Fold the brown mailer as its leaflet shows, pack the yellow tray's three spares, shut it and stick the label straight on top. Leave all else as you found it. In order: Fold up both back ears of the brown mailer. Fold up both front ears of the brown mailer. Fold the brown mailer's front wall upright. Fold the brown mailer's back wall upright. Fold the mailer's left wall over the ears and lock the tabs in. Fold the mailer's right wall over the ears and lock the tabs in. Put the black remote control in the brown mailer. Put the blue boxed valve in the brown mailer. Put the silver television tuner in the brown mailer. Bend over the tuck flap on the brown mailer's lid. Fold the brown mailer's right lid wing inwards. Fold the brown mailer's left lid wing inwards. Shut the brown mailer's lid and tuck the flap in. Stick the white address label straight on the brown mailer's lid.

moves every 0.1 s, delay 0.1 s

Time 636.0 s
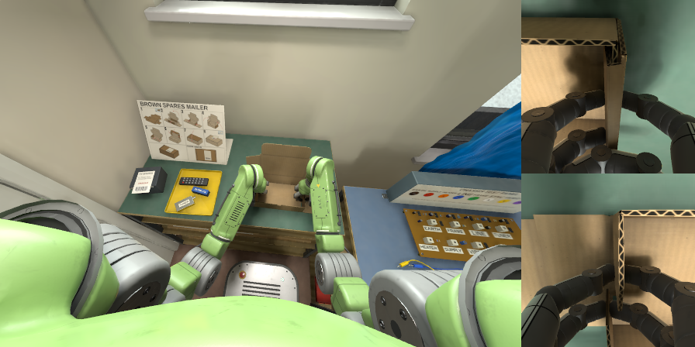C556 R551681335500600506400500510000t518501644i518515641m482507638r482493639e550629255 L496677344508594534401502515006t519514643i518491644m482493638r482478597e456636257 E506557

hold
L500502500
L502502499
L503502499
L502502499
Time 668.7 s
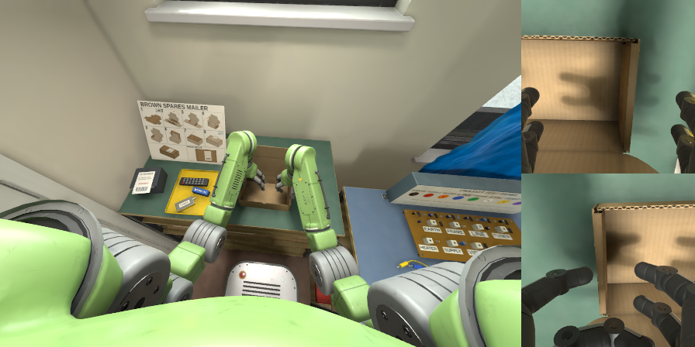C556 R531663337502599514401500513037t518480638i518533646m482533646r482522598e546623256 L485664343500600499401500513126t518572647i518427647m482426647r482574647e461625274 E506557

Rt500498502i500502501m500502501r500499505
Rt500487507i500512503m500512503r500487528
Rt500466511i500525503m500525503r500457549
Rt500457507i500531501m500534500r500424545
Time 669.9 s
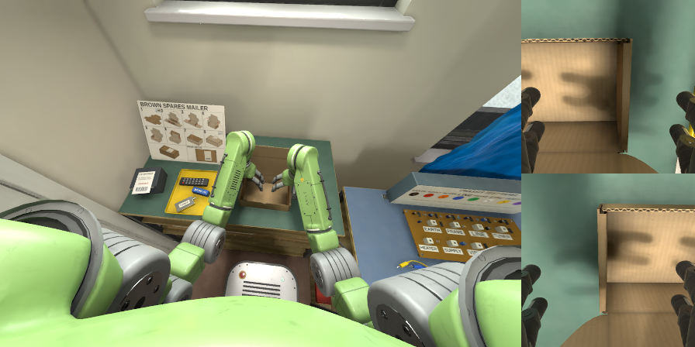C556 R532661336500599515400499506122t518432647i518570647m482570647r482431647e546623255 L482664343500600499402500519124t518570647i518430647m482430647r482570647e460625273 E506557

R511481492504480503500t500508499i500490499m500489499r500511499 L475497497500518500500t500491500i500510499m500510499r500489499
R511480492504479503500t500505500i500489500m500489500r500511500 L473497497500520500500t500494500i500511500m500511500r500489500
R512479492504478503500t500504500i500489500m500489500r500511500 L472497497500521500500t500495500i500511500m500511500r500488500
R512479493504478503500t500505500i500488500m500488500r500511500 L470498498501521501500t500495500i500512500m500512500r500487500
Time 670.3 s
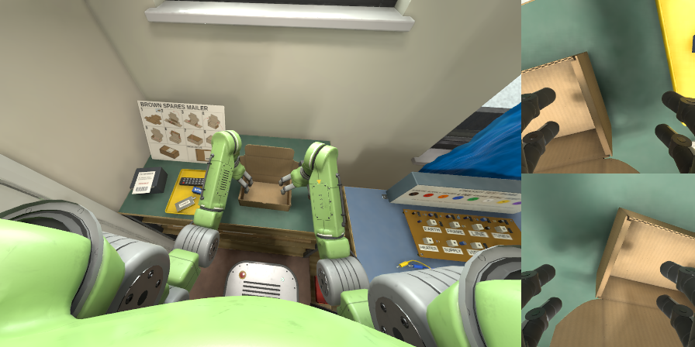C556 R536652333490598519403495476096t518443647i518555647m482555647r482446647e548621251 L471663342500600500411501546097t518558647i518444647m482444647r482555647e457623271 E506557

R511480493504478502500t500506500i500496500m500496500r500504500 L470498499501521501500t500494500i500511500m500511500r500489500
R511481495504478502500t500508500i500496500m500496500r500504500 L470499500500522500500t500493500i500504500m500504500r500495500
R512482497503479503500t500501500 L468500501500522501500t500492500i500505500m500505500r500497500
R511484501503479503500t500503500i500487499m500487499r500513499 L467501504500521501500t500491500r500498500
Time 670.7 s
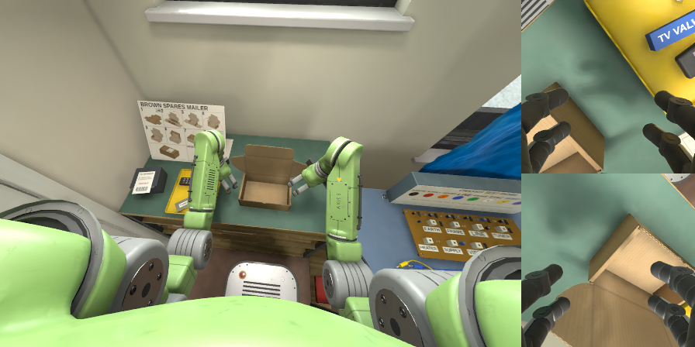C556 R541644331480596521415494448082t518450647i518548647m482548647r482452647e550617248 L460662342500600500428500569080t518551647i518455647m482455647r482544647e453621269 E506557

R511486506504478503500t500499500i500499500m500498500r500501500 L466504507500521501500t500498500i500510499m500510499r500490499
R511489512504478503500t500502500i500499500m500499500r500499500e507493521 L464506510500521500500i500501500m500501500r500499500
R510491515504478502500t500503500i500504500m500505500r500495500e508494525 L462508513500521500500t500498500i500499500m500499500
R510492520504478502500i500502500 L461509515500521501500
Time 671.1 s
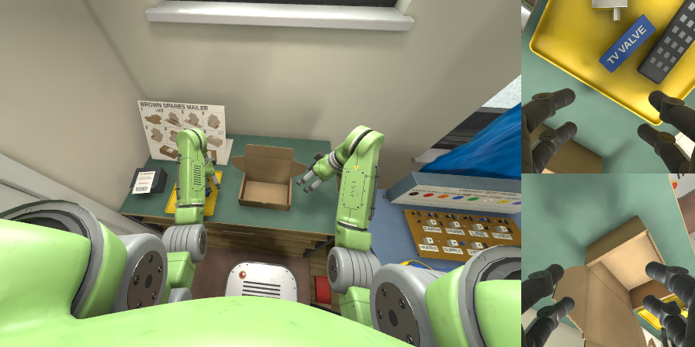C556 R546638335468593516440494420076t518451647i518543647m482543647r482456647e553612254 L442664346501600500457501591070t518546647i518460647m482460647r482539646e450619271 E506557

R510493523504478503500m500502500 L461510516501522501500
R509495524504479503500t500501500 L462510516501521500500
R509496525505480503500 L464509515501519500500
R508497523504482502500 L470508513501516501500
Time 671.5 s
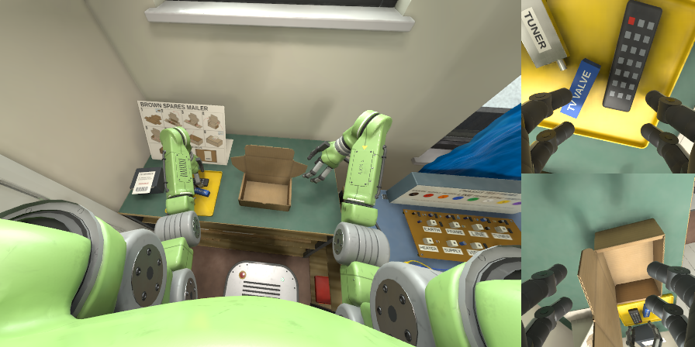C556 R550636345460591509469496405075t518454647i518545647m482545647r482455646e557606267 L425669353501600499488501599068t518543647i518458647m482458647r482542647e444617279 E506557

R507497519503485501500 L477506510501513501500
R504498511503492501500 L487503505501507501500
L496500501
R501499498501500500500
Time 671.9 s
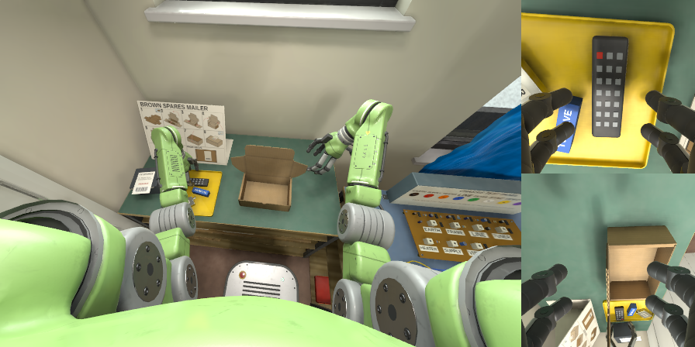C556 R552635352456590505487499401075t518454647i518545647m482546647r482455646e560600276 L417672357500600500504500600068t518542647i518458647m482458647r482542647e440616283 E506557

hold
L500499499500500500500
hold
hold
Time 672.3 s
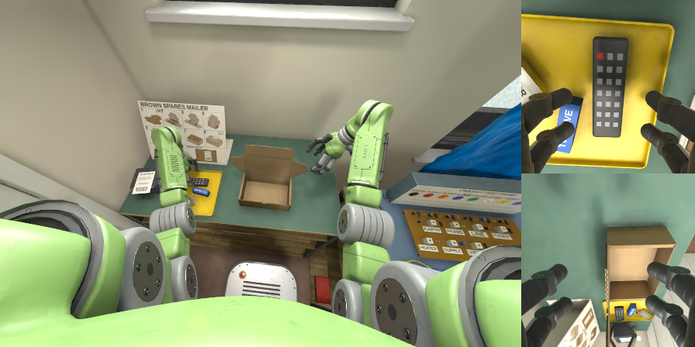C556 R552635352456590506487500401075t518454647i518545647m482546647r482455646e560601277 L417672357500600500504500600068t518542647i518458647m482458647r482542647e440616284 E506557

hold
hold
R500498498 L501498498
hold
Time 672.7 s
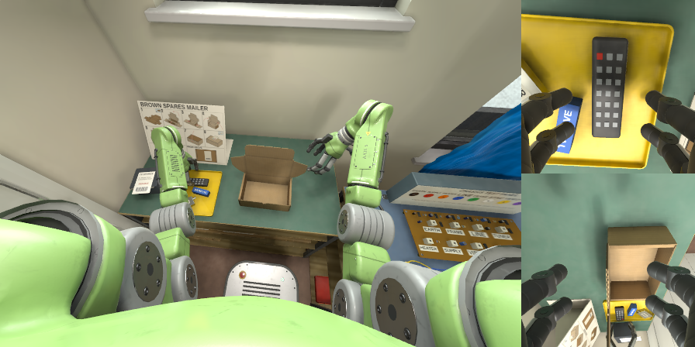C556 R552635352456590506487500401075t518454647i518545647m482546647r482455646e560601276 L417672357500600500504500600068t518542647i518458647m482458647r482542647e440616284 E506557

R500499498 L501499499
hold
hold
L492508499500501500500t500497500i500503500m500503500r500497500
L485517500i500504500m500504500r500496500
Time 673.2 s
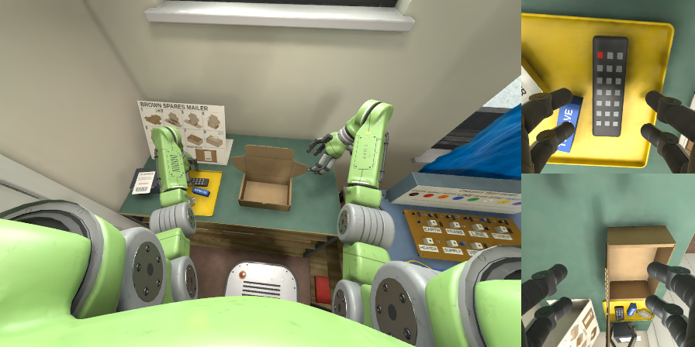C556 R552635352456590506487500401075t518454647i518545647m482546647r482455646e560601276 L417671357500600500504500600068t518542647i518458647m482458647r482542647e440616284 E506557

L487521500t500489499i500516498m500516498r500484498
L491521499t500499500i500501500m500501500r500499500
L496520499t501500500i500498500m500498500r500502500
L499517499t500503500
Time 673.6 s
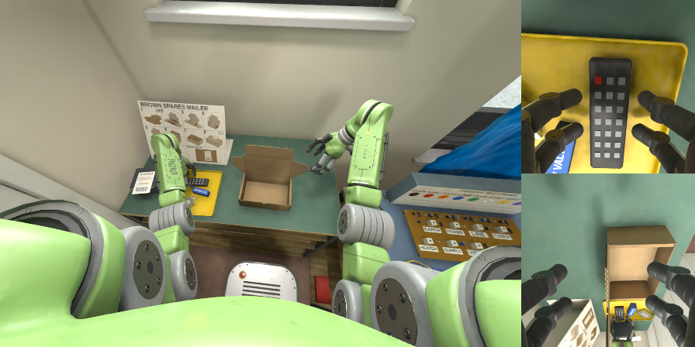C556 R552635351456590506487500401075t518454647i518545647m482546647r482455646e561600276 L412681357500600499505501600054t518536646i518466646m482466646r482534646e438618285 E506557

L501510499i500498500m500498500
hold
hold
hold
Lt500495500i500505500m500505500r500495500
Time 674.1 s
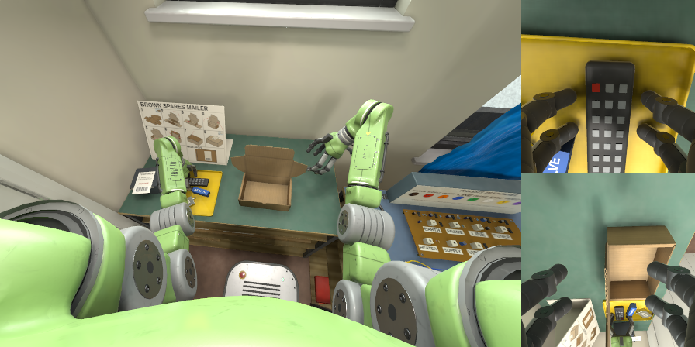C556 R552635352456590506487500401075t518454647i518545647m482546647r482455646e560601276 L411685358500600500505500600060t518538646i518462646m482462646r482538646e438620285 E506557

hold
Lt500495500
Lt500495500i500505500m500505500r500496500
Lt500495500i500505500m500505500r500495500
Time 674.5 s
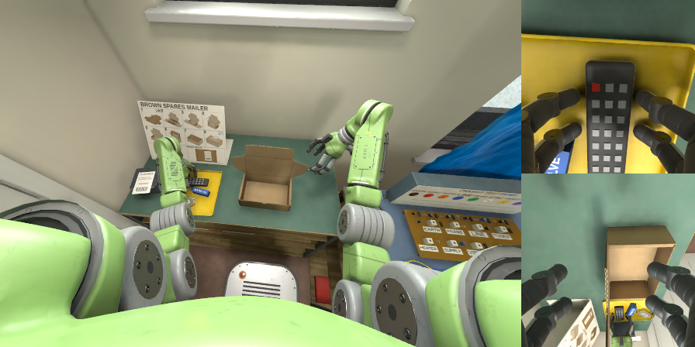C556 R552635352456590506487500401075t518454647i518545647m482546647r482455646e560601276 L412685358500600500505500600051t518533646i518466646m482466646r482534646e438620285 E506557

Lt500495500
Lt500495500i500505500m500505500r500496500
Lt500495500r500496500
Lt500501500i500500501m500504500r500496500
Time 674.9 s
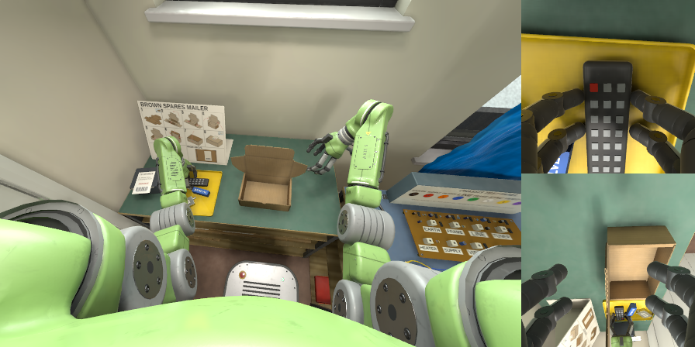C556 R552635352456590506487500401075t518454647i518545647m482546647r482455646e560601276 L412685358500600500505500600042t518528646i518470646m482470646r482530646e438620285 E506557

Lt500501500i500499500m500499500r500496500
Lt500497499i500504499m500503499
Lt500491498i500510498m500510498r500491498
Lt500487497i500517496m500517496r500485496
Li500518495m500517495r500483495
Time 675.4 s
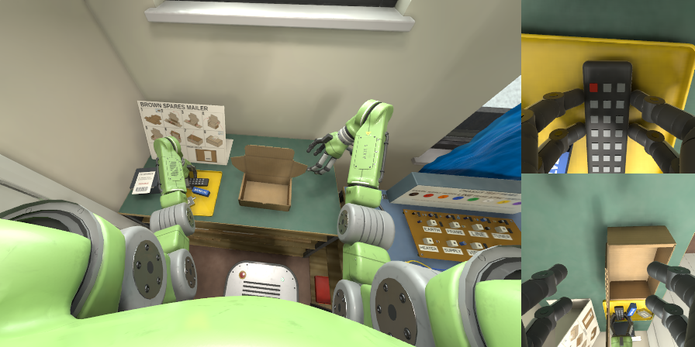C556 R552635352456590506487500401075t518454647i518545647m482546647r482455646e560601276 L412685358500600500505500600039t518526646i518471646m482472646r482527646e438620285 E506557

hold
hold
L500500499m500516496
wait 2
Rt500505500i500495500m500494500r500506500 L500487499
Rt500511500i500489500m500489500r500511500 L501474498500501500500
Rt500512500i500488500m500488500r500512500 L509467496
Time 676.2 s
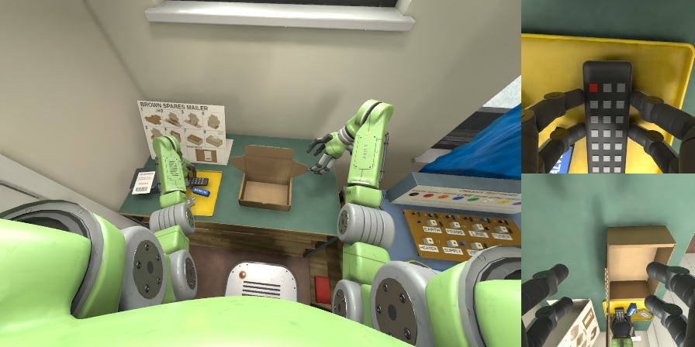C556 R552635352456590506487500401073t518455647i518544647m482545647r482456646e560601276 L412683357500600500505500600038t518526646i518472646m482472646r482526646e438619285 E506557

Rt500512500i500488500m500488500r500512500 L521468491
Rt500512500i500488500m500488500r500512500 L536474485500501500500
Rt500512500i500488500m500488500r500512500 L548481480500502500500
Rt500504499i500494499m500494499r500506499 L554485477499502500500
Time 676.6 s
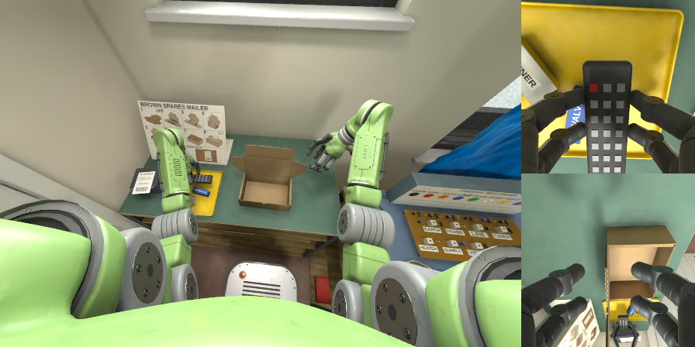C556 R552635351456590506487500401039t518473647i518528647m482528647r482472647e560600276 L423670353499600501507499600038t518526646i518472646m482472646r482526646e442617280 E506557

Rt500512496i500483495m500483495r500517495 L556486477499502499500
Rt500502500i500497500m500497500r500503500 L556487479499502499500
Rt500506499i500492498m500492498r500508498 L557489482499502499500
Rt500497502i500505502m500505502r500495502 L559493486
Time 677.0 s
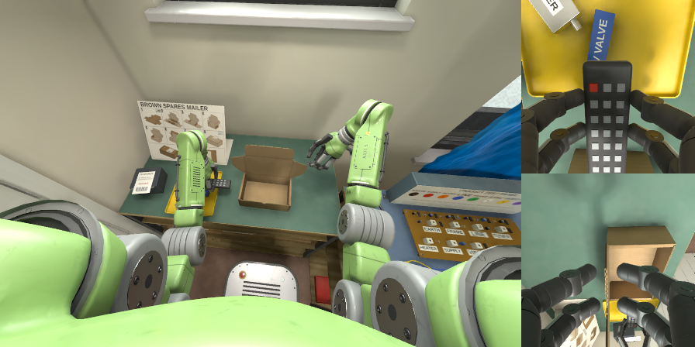C556 R552635352456590506487500401018t518482645i518516644m482516644r482484644e560600277 L444664345499600500509500600038t518526646i518472646m482472646r482526646e450618269 E506557

Rr500496502 L560496489500501499500
L560499491500502499500
Rm500502501 L561500493
L561499493500501499500
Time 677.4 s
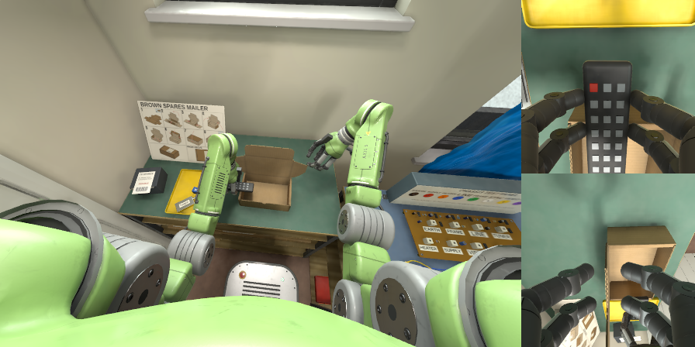C556 R552635352456590506487500401025t518480647i518520646m482521646r482480647e560600277 L473663339499600500512500599038t518526646i518472646m482472646r482526646e455618266 E506557

L559501493
L552506496500501499500
L542514499
L525524502
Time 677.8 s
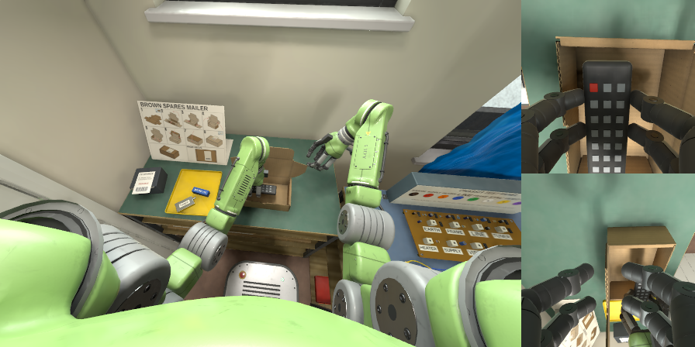C556 R552635352456590506487500401025t518479647i518521646m482521647r482480647e560600277 L497665337499600500513500599038t518526646i518472646m482472646r482526646e462620270 E506557

L509532506
L502535508
L500534507
L500526504
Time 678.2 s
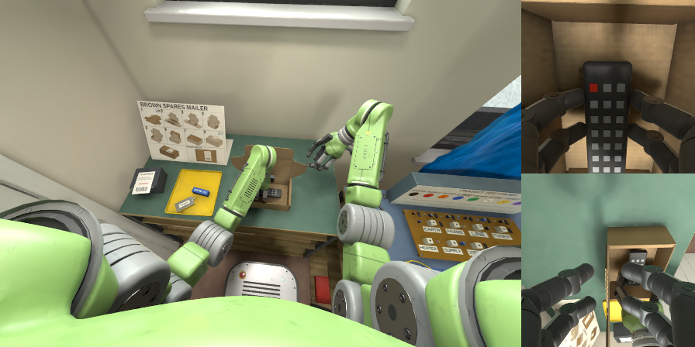C556 R552635352456590506487500401025t518479647i518521646m482521647r482480647e560601276 L501678340499600500513500599038t518526646i518472646m482472646r482526646e465625272 E506557

L500517501
L499508500
hold
hold
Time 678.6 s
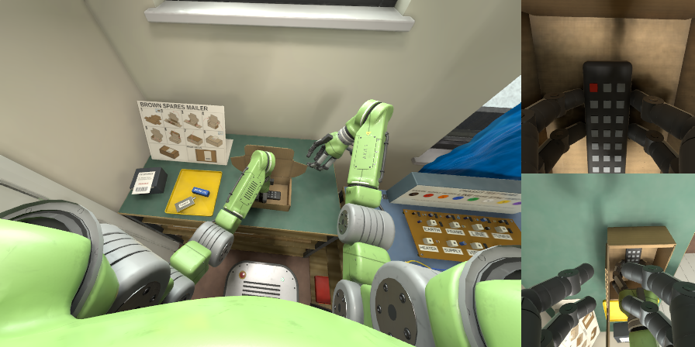C556 R552635352456590506487500401025t518479647i518521646m482521647r482480647e560601276 L501685341500600500513500599038t518526646i518472646m482472646r482526646e465627273 E506557

hold
hold
L500500499t500488497
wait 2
R499500500
hold
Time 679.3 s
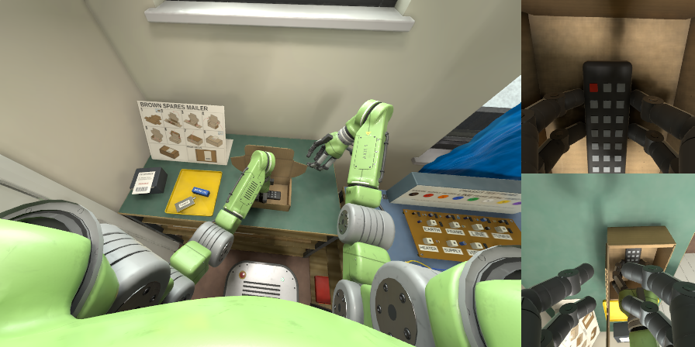C556 R552635352456590506487500401025t518479647i518521646m482521647r482480647e560601276 L501685341500600500513500599038t518526647i518472646m482472646r482526646e465627273 E506557

R499499499
hold
Lt500494498i500508498m500508498r500492498
Lt500500499i500501500m500501500r500499500
Lt500501500i500499500m500499500r500501500
Lt500501500i500498500m500498500r500501500
Lt500502500i500498500m500498500r500502500
Lt500502500i500497500m500497500r500503500
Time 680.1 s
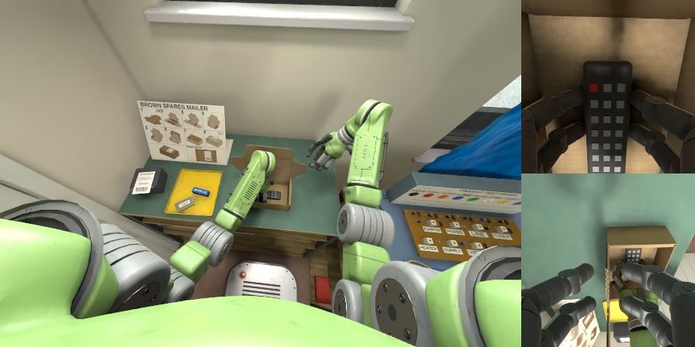C556 R552635352456590506487500401025t518479647i518521646m482521647r482480647e560601277 L501685341500600500513500599042t518528647i518470646m482470646r482528646e465627273 E506557

Lt500502500i500497500m500497500
Li500497500
Lm500498500r500502500
Li500498500
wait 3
Li500501500
L498500500
hold
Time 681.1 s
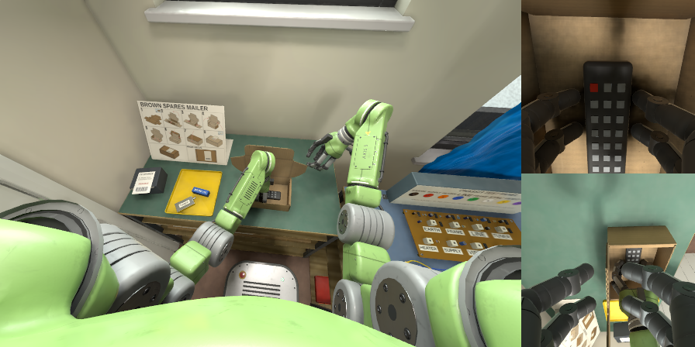C556 R552635352456590506487500401025t518479647i518521646m482521647r482480647e560601277 L501685341500600500513500599048t518530647i518466646m482467646r482532646e465627273 E506557

hold
hold
L499485496i500501500r500500499
L498469493
L498458491t500502500i500501500m500502500r500499500
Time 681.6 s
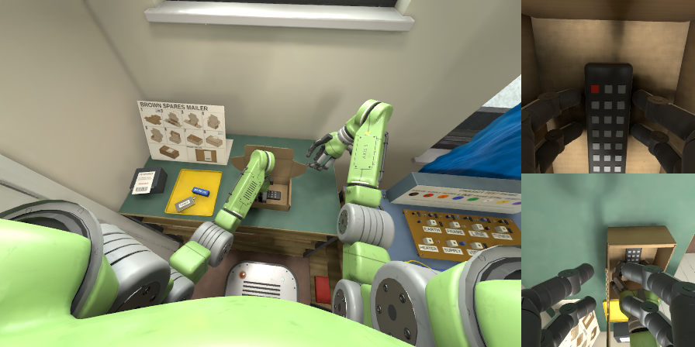C556 R552635352456590506487500401025t518479647i518521646m482521647r482480647e560601277 L501685341500600500513500599047t518530647i518467646m482467646r482532646e464627272 E506557

L494455490i500502500r500500501
L477464494499501500500
L457476499499502500500i500501500
L444487502499503500500
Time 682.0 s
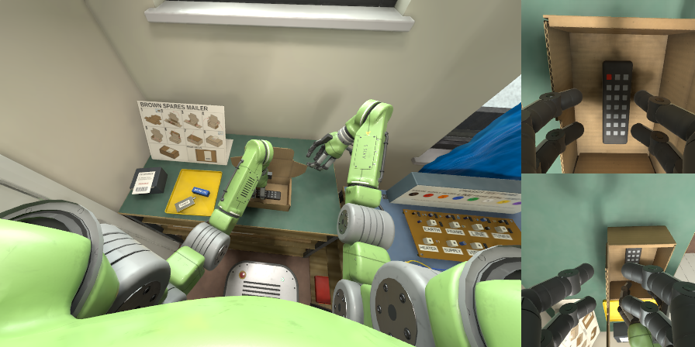C556 R552635352456590506487500401025t518479647i518521646m482521647r482480647e560601277 L496666338500600501514499599048t518532646i518468646m482468646r482532646e462622270 E506557

L438494504500503501500
L437497505500503501500
L437498505500503501500
L437502505500503501500
